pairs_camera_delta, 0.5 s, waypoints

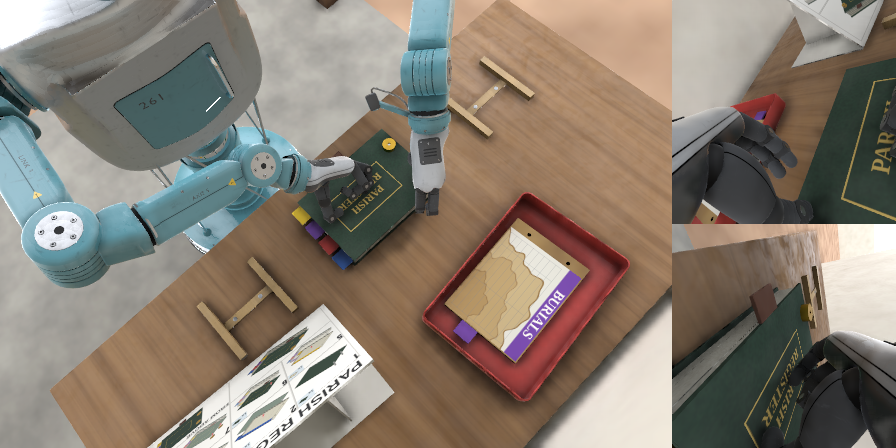R 35 -35 918, 47 67 58, 74 -65 15, 30, tips 15 16 107, 16 78 108, 6 44 74. L 153 -53 890, 11 40 91, -10 -91 41, 34, tips 15 -23 124, 24 -72 126, 7 -71 125. Base. Camera 1711, -10 -33 -94

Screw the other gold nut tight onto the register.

R: position x=+0 y=+4 z=+6 rotation rx=+0.5 ry=-0.4 rz=+0.0 grip=+1 thumb thumb_x=+2 thumb_y=-1 thumb_z=+1 index index_x=+0 index_y=+0 index_z=+1 middle middle_x=+0 middle_y=+0 middle_z=+0 | L: position x=-6 y=-30 z=+12 thumb thumb_x=+0 thumb_y=+0 thumb_z=+0 index index_x=+0 index_y=-1 index_z=-1 middle middle_x=+0 middle_y=+0 middle_z=+0 | base forward=+0 left=+0 turn_left=+0.0
